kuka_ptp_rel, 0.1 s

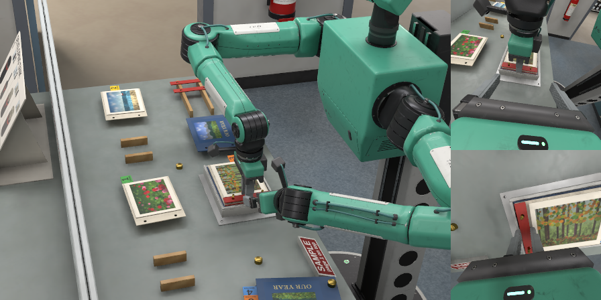R joints 93 4 -98 103 -89 81 99, 437 110 56, -1 1 -100, -2 -100 -1, 20. L joints 107 80 -121 128 139 -44 107, 416 215 124, -1 -84 -54, -100 1 0, 110. Torso joints 625. Base. Camera 924 1451 1170, -25 -79 -57, -96 28 3

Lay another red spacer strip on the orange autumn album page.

R: PTP_REL {A1 -0.02, A2 -0.05, A3 0.02, A4 -0.15, A5 0.09, A6 0.07, A7 -0.11}
R: GRIP(34.9)
